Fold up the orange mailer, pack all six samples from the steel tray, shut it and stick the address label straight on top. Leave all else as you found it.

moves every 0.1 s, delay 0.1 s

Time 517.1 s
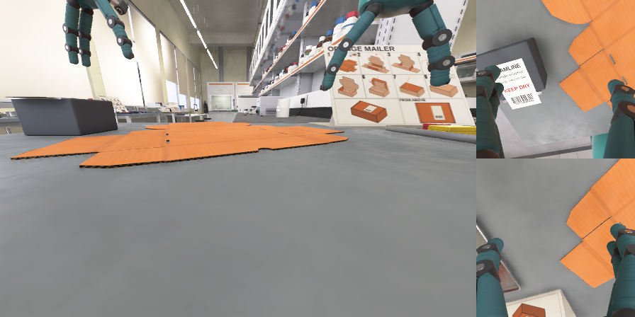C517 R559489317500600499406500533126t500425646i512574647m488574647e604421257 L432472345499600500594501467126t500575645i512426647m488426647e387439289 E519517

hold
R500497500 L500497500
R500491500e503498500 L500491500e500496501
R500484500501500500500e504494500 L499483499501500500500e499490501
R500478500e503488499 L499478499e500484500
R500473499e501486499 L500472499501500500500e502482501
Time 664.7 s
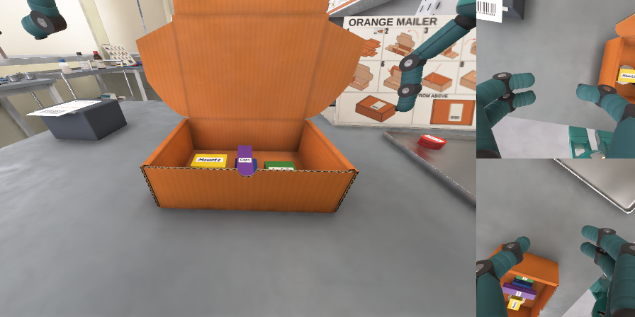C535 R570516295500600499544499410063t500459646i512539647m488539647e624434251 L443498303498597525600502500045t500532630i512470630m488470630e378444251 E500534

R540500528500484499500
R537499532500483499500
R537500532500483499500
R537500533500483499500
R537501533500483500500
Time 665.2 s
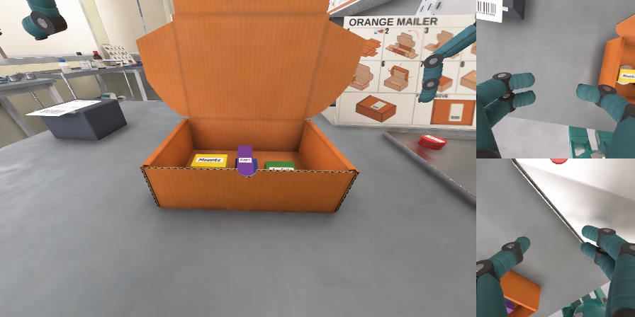C535 R592516311501600499569499428063t500459646i512539647m488539647e628437247 L443498303498597525600502500045t500532630i512470630m488470630e378444251 E500534

R537502532500484500500
R537507528500484500500
R533520519500483500500
R527531510501484499500
R516523504501490499500
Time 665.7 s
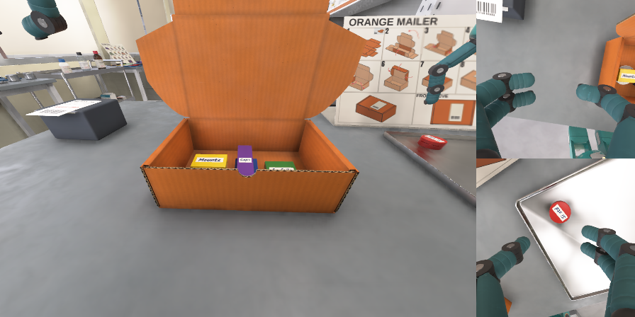C535 R613524325500600499589499455063t500459646i512539647m488539647e626445254 L443498303498597525600502500045t500532630i512470630m488470630e378444251 E500534

hold
hold
hold
R498518501
R498534502e496512509
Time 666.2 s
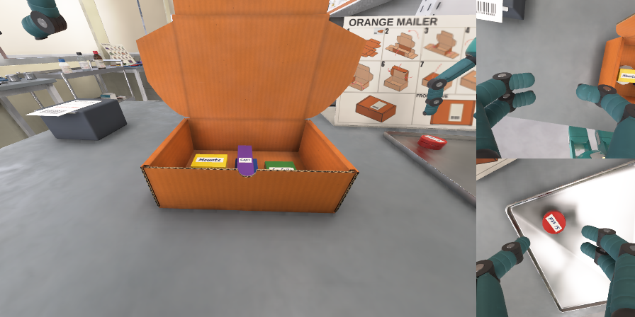C535 R614529326501600499591499458063t500459646i512539647m488539647e626447255 L443498303498597525600502500045t500532630i512470630m488470630e378444251 E500534

R499535502e495512510
R499526501
R499519499
R500511500
R500505501
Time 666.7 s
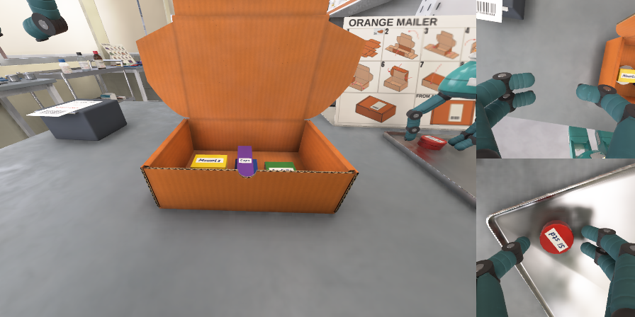C535 R613542326501600499591499458063t500459646i512539647m488539647e624452259 L443498302498597525600502500045t500532630i512470630m488470630e378444251 E500534

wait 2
Rt500504500i500496500m500496500
Rt500505500i500495500m500495500
Rt500505500i500495500m500495500
Rt500505500i500495500m500495500
Rt500505500i500495500m500495500
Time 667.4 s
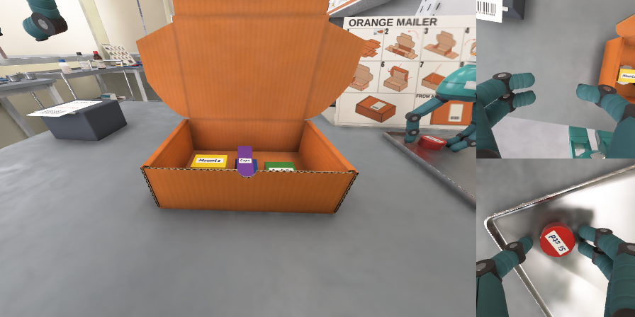C535 R613543326501600499591499458053t500464646i512535647m488535647e624453259 L443498302498597525600502500045t500532630i512470630m488470630e378444251 E500534

Rt500505500i500495500m500495500
Rt500506500i500495500m500495500
Rt500506500i500494500m500495500
Rt500506500i500494500m500495500
Rt500506500i500494500m500495500
